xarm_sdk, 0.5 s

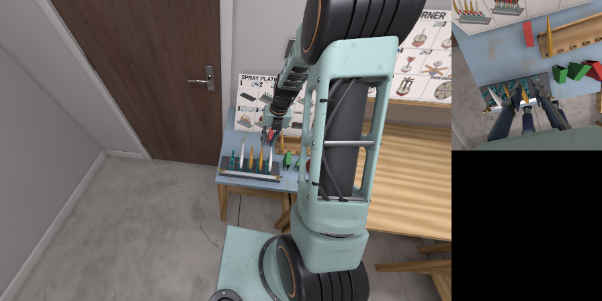R 498 54 143, -1 0 -100, 9 -100 -1, 28. Base. Camera -9 149 740, 58 11 -81, 19 -98 0
arm.set_servo_cartesian([498.5, 53.9, 143.3, -179.7, 0.3, 5.0])
arm.set_gripper_position(172)
base.move(0.0, 0.0, 0.0)

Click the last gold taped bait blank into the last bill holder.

arm.set_servo_cartesian([564.3, -28.2, 124.2, -179.7, -0.2, 6.4])
base.move(0.0, -0.1, 0.0)
